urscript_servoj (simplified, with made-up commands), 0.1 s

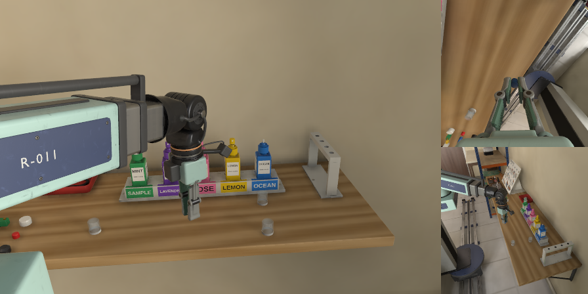R joints 33 81 33 33 0 -81 26, 485 -284 82, 0 0 -100, -86 -52 0, 13. Torso joints 702. Camera -198 -315 530, 91 -5 -40, -7 -100 -3
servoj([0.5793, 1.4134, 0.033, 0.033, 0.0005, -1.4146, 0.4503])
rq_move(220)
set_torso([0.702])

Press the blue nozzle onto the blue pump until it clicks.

servoj([0.5883, 1.5345, 0.044, 0.044, 0.0005, -1.5357, 0.3267])
rq_move(255)
